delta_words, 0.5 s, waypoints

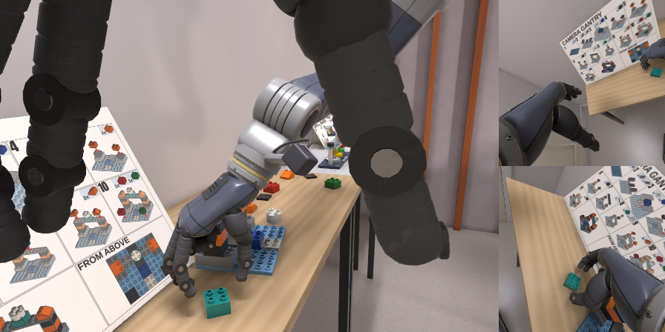R -59 249 373, 0 100 0, -96 0 -27, 53, tips 15 13 125, 24 81 126, 6 81 125, -10 41 66, -22 39 60. L -18 37 89, 0 100 0, 98 0 -21, 96, tips 15 12 123, 21 -106 124, 4 -106 125, -13 -107 122, -28 -104 102. Base. Camera 296, -1 26 97, 100 5 0

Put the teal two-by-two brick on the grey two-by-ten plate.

R down 26 near 2 cw 1 close 19t500509500i500489500m500490500r500500500l500500500 L right 0 B500500500
